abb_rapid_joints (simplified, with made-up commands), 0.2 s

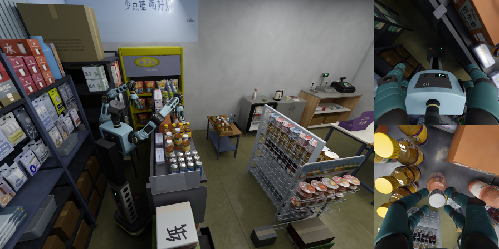R joints -18 141 24 61 -45 107 121, 452 -431 205, 2 -1 -100, 55 84 0, 28, tips 19 -22 131, 19 22 131, -19 22 131, -19 -22 131. L joints 160 3 -102 62 -22 115 -23, 285 -17 300, 0 0 -100, 0 -100 0, 112, tips 19 66 131, 19 -66 131, -19 -66 131, -19 66 131. Torso joints 931. Base. Camera -700 -1185 926, 75 43 -50, 50 -87 0
T_ROB_R: MoveAbsJ [-18.4,141.2,23.7,61.1,-45.5,107.3,121.4], v10, fine, tool0;
T_ROB_R: g_MoveTo 27.9;
T_ROB_R: Set_thumb [18.6,-22.0,130.9];
T_ROB_R: Set_index [18.6,22.2,130.9];
T_ROB_R: Set_middle [-18.6,22.2,130.9];
T_ROB_R: Set_ring [-18.6,-22.2,130.9];
T_ROB_L: MoveAbsJ [160.0,3.3,-102.1,61.8,-22.5,115.1,-22.8], v10, fine, tool0;
T_ROB_L: g_MoveTo 111.7;
T_ROB_L: Set_thumb [18.6,66.1,131.0];
T_ROB_L: Set_index [18.6,-66.2,131.0];
T_ROB_L: Set_middle [-18.6,-66.2,131.0];
T_ROB_L: Set_ring [-18.6,66.1,131.0];
Set_torso [931.0];
Set_base [0.0,0.0,0.0];

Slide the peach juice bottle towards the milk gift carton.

T_ROB_R: MoveAbsJ [-18.1,140.4,23.3,63.0,-45.5,106.4,122.1], v40, fine, tool0;
T_ROB_R: g_MoveTo 20.0;
T_ROB_R: Set_thumb [18.6,-18.1,130.9];
T_ROB_R: Set_index [18.6,17.2,130.9];
T_ROB_R: Set_middle [-18.6,17.2,130.9];
T_ROB_R: Set_ring [-18.6,-17.2,130.9];
T_ROB_L: MoveAbsJ [160.1,3.4,-102.1,62.0,-22.5,115.1,-22.8], v10, fine, tool0;
Set_base [0.0,-0.1,0.0];
